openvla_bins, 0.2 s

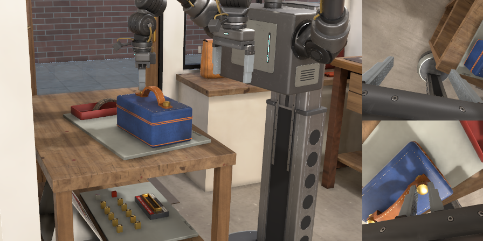R -133 -118 1786, -2 95 30, -10 -30 95, 21. L 132 -123 1381, -2 95 30, -59 -26 77, 110. Base. Camera 586, 2 -95 -30

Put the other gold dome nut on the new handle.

126 129 128 128 114 123 28 128 128 128 128 128 128 255 128 128 128
